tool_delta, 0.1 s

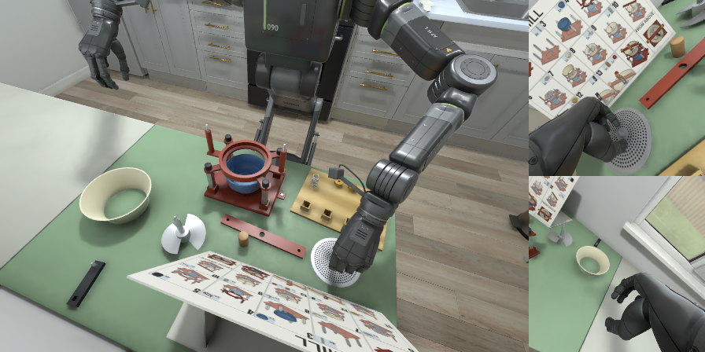R -387 331 612, 0 100 0, -33 0 -94, 34, tips 15 22 124, 24 71 125, 7 71 125, -10 40 66, -22 39 60. L 188 543 209, 0 100 0, 56 0 83, 14, tips 15 -27 124, 15 -67 125, 6 -44 74, -10 -40 66, -21 -39 60. Base. Camera 562, 2 76 65, 100 -3 0

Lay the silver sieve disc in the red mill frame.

R500500500t500500500i500500500m500500500r500500500l500501500 L500500500500500500492t500494500i500505500m500500500r500500499l500500499 B500500500
